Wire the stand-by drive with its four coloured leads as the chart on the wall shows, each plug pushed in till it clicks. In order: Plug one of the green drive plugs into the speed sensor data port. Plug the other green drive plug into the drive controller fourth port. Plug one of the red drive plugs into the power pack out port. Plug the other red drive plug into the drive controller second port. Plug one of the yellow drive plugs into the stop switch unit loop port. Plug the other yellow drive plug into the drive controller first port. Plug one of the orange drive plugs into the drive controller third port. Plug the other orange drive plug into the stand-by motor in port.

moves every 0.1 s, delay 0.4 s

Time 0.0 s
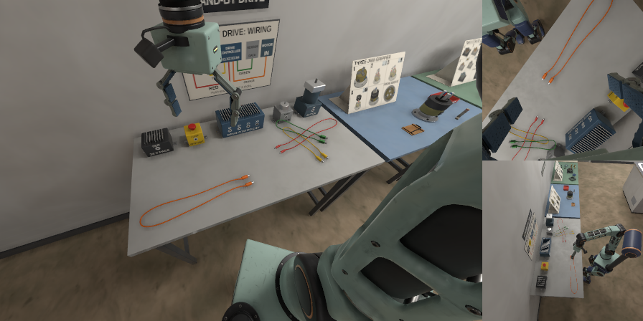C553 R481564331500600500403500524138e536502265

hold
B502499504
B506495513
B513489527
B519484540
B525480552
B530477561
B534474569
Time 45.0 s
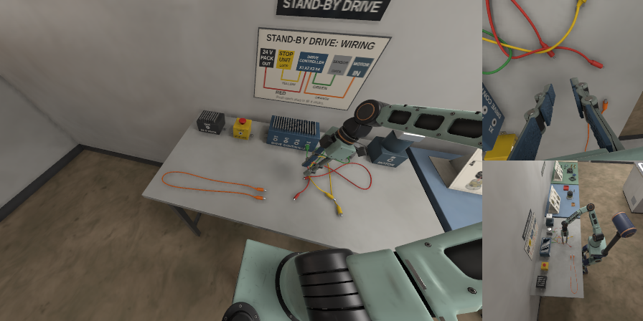C553 R571636343469595500500500400031e613536265

R493510480499474501500
R494508482499477501500
R494507485500481500500
R496505489500487500500
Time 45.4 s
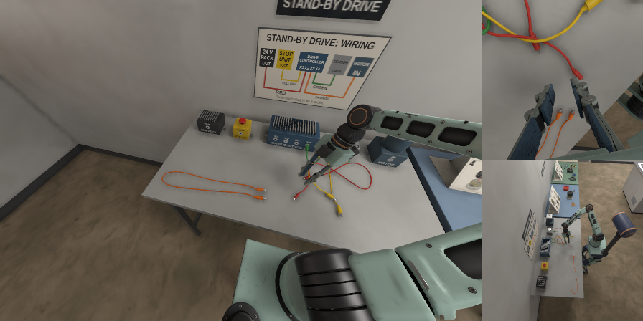C553 R568640334470595487540500408031e617543266

R498503493500492500500
R499501497499496500500
hold
hold
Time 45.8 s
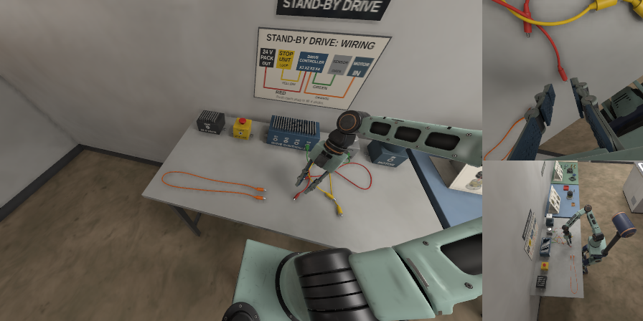C553 R565643327475594478567500426031e619546269

hold
R498512500500499500500
R497523501500497500500
R497527501
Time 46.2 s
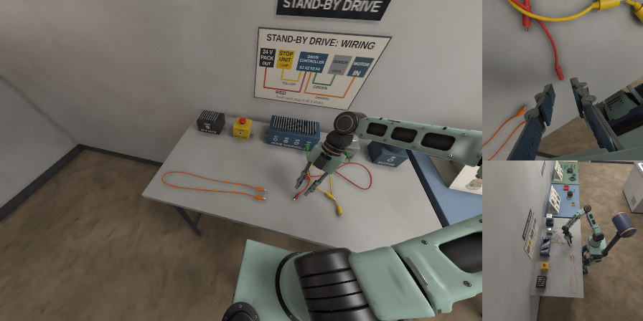C553 R565643326476594475571499429031e619547270

R499524500501499500500
R500518499e505512504
R500511500
R500506500500500500500
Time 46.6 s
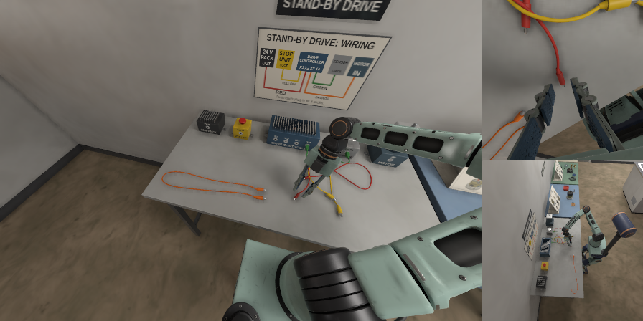C553 R564650326477594474572499431031e619549273

R500502500
hold
hold
R500501500500500500469
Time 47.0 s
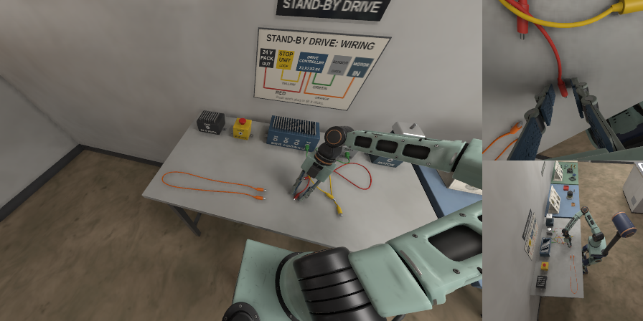C553 R564657326477594475573500431031e621554275

R500500500
hold
hold
hold
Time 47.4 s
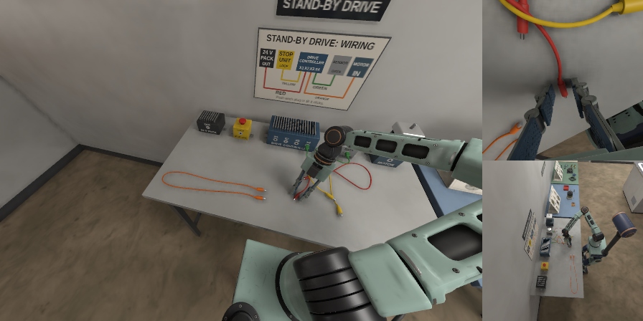C552 R564657326477594475573499431031e621554276

hold
hold
R500485500500503500500
R498471502500506500500
